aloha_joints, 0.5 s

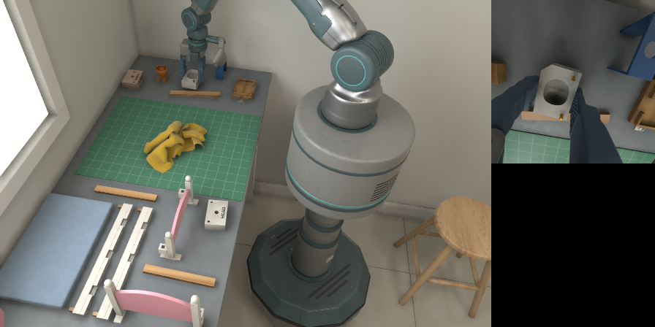R joints -12 56 91 0 33 -116, 616 129 34, 0 0 -100, -78 -62 0, 55. Torso joints 252. Base. Camera -478 821 958, 51 -45 -73, -62 -79 5
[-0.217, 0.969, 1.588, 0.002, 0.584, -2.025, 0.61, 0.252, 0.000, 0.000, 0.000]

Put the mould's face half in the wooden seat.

[-0.254, 0.814, 1.790, -0.023, 0.528, -1.294, 0.51, 0.252, 0.000, 0.000, 0.000]
